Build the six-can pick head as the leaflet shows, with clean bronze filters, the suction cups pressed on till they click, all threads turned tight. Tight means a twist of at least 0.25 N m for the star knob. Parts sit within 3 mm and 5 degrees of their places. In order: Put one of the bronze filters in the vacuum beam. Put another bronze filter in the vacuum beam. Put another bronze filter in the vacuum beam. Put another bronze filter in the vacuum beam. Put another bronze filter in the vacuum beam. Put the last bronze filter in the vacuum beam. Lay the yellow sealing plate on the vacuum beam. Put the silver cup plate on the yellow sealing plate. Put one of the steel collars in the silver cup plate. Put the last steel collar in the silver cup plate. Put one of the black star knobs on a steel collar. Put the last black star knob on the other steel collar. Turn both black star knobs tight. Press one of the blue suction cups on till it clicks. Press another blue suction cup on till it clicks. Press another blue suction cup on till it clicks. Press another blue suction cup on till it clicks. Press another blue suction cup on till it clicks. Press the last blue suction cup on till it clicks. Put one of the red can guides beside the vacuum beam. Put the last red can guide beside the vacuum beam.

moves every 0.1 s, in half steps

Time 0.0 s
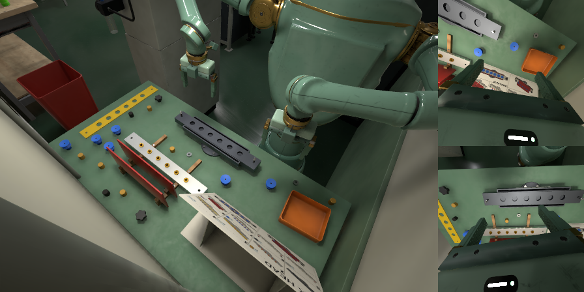C554 R485639416501600500589499454110e472565485 L551637346500600500589500455110e620575328

hold
R500506500e503480492 L500506500e499494502
R500520500e511454478 L500520500e496490502
R500536500e518446466 L501536498e494498501
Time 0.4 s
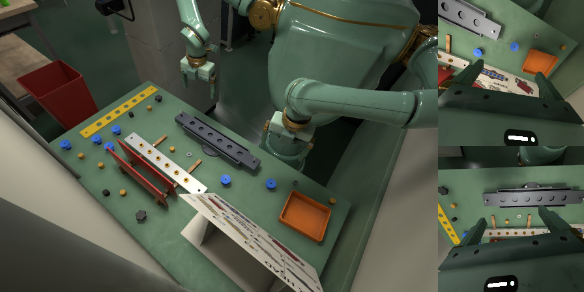C554 R485642416501600500589499454110e473561483 L550640346500600500589500454110e620574328

R501544498e520458463 L503546500e494510498
R501542498e520472463 L500544500e494516498
R502534501e523480469 L500534500e496514499
R500520503e522476474 L500518503e496502502
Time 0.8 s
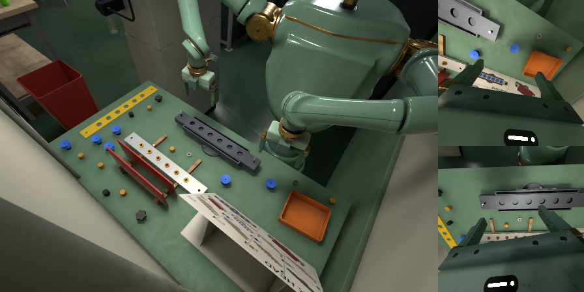C554 R485651416501600501589499454110e477554475 L551648346500600500589500455110e619577328

Re515478484 Le498492503
L502498501
R502498501
hold
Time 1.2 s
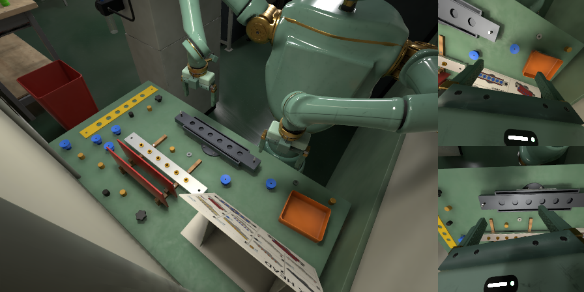C554 R485651416501600500589499454110e479551473 L551648346500600500589500454110e618575328

R500500500
B499499501
B498495503
B496490506
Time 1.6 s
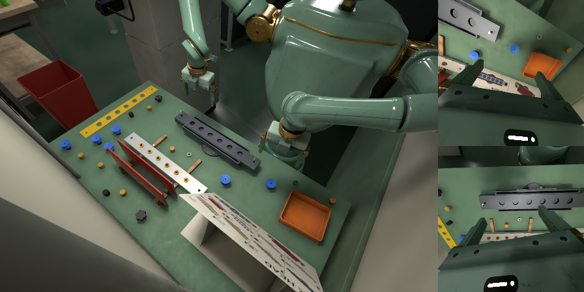C554 R484651416501600500589499455110e478551473 L551648346500600500589500455110e618576329

B494485509
B491480512
B489476516
B488471519
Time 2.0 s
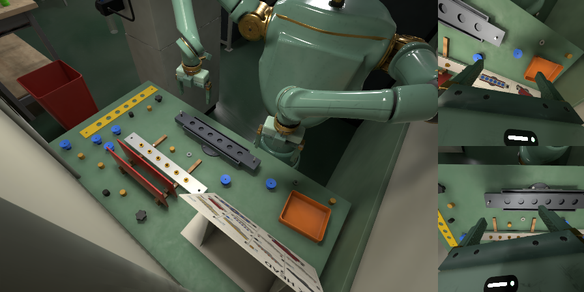C554 R479651419501600500591499458110e472551476 L548648352500600500591500459110e616576336

B487468520
B485464522
B484461524
B483460525
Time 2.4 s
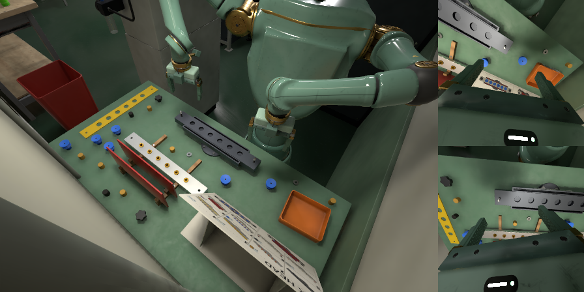C554 R469651424501600500593499464110e459551479 L542648361500600500594500465110e612576349

B482459526
B482458526
B483458526
B483458526
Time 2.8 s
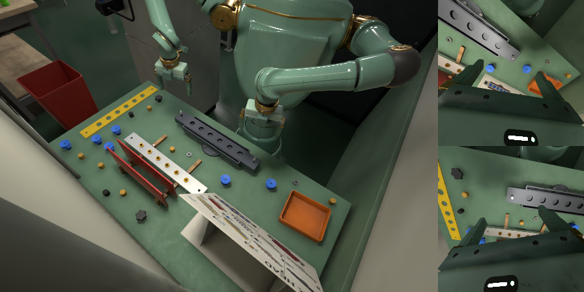C554 R458651428501600501596499472110e444551483 L536648372500600500596500472110e607576365

B483460525
B483461524
B485463523
B486467521
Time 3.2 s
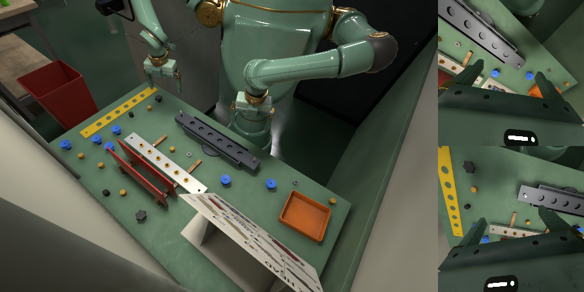C554 R449651431501600501597499477110e429551485 L530648380500600500598500478110e600576379

B488471518
B489475515
B491479513
B493484510
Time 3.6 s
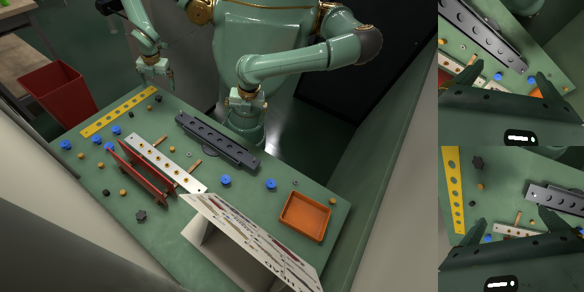C554 R441651433501600501598499482110e420551486 L525648386500600500599500483110e595576388

B495489507
B497495503
hold
hold
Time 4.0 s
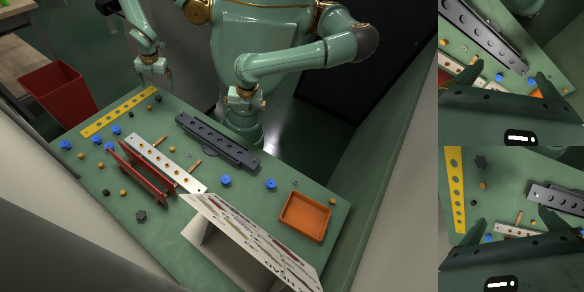C554 R440651434501600501599499483110e417551486 L524648387500600500599500484110e594576390

hold
hold
hold
hold
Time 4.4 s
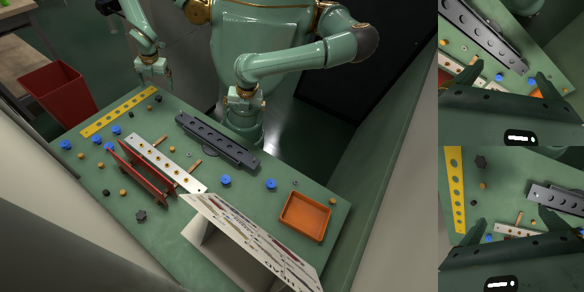C554 R440651434501600501599499483110e417551486 L524648387500600500599500484110e594576390

hold
E510499
E535496
E568492
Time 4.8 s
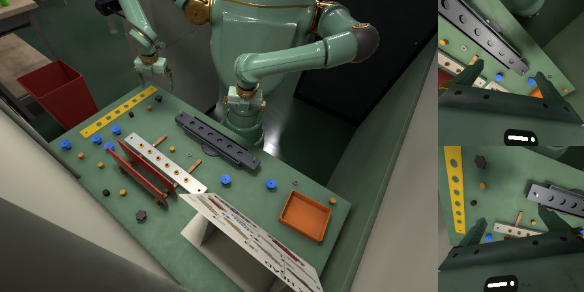C554 R440651434501600501599499483110e417551486 L524648387500600500599500484110e594576390

E595488
E606487
E595488
E566492
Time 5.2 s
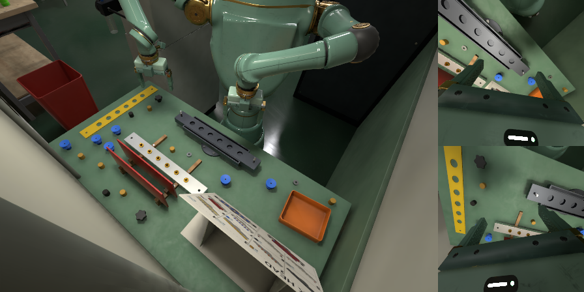C554 R440651434501600501599499483110e417551486 L524648387500600500599500484110e594576390

hold
hold
hold
hold
hold
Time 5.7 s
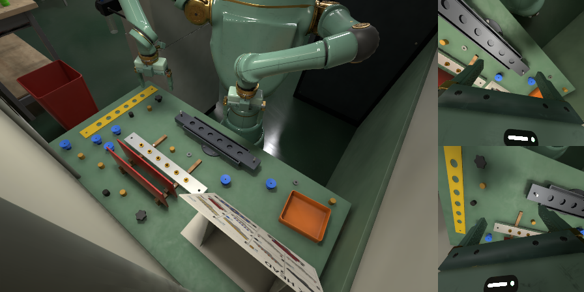C554 R440651434501600501599499483110e417551486 L524648387500600500599500484110e594576390

hold
L515506491500492500460
L533512480500480500460
L554522467500468500460
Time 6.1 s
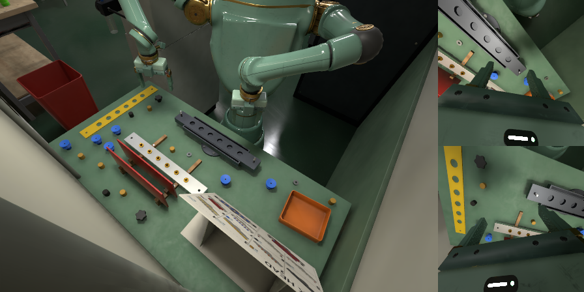C554 R440651434501600501599499483110e417551486 L528650384500600500600500493062e597576390

L569528456500458500471
L581534449500452500500
L585534447500450500500
L587534447500450500500
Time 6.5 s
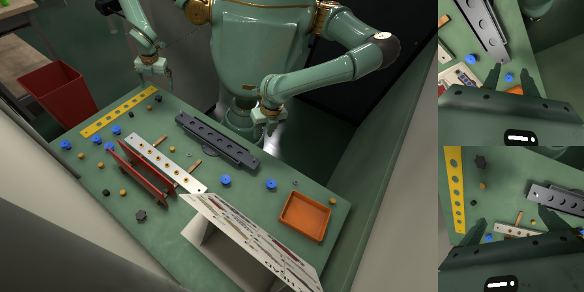C554 R440651434501600501599499483110e417551486 L545657373500600501596500528042e610581389

L587536445500448500500
L587536445498448500500
L585534445498450498500
L585534445500448498500
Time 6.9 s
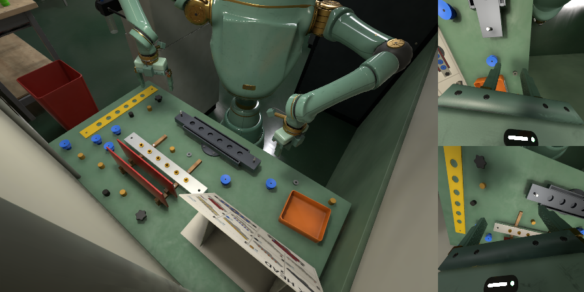C554 R440651434501600501599499483110e417551486 L563665361500600500579500561042e623586391

L587536445500448500500
L587536445500448500500
L587534445498448500500
L585534447498450500500
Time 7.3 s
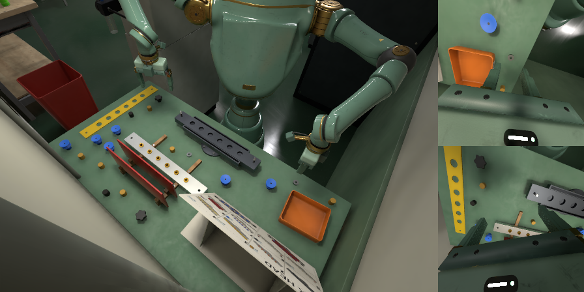C554 R440651434501600501599499483110e417551486 L581673350500600500551500586042e632591394

L585536447500450500500
L585536445500450500500
L583536445498450500500
L583538447498450498500
